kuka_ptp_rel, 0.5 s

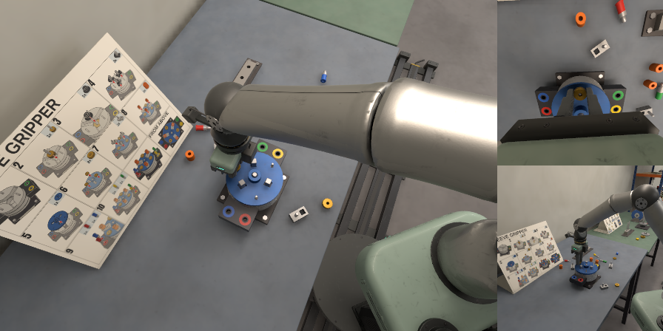R joints -69 36 -29 96 20 54 165, 400 405 104, 0 0 -100, 74 -68 0, 23. Torso joints 523. Base. Camera 155 464 686, 37 -14 -92, -34 -94 1

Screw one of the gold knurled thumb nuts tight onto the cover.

PTP_REL {A1 -0.05, A2 0.02, A3 -0.07, A4 -0.02, A5 0.02, A6 0.05, A7 0.31}
GRIP(38.5)
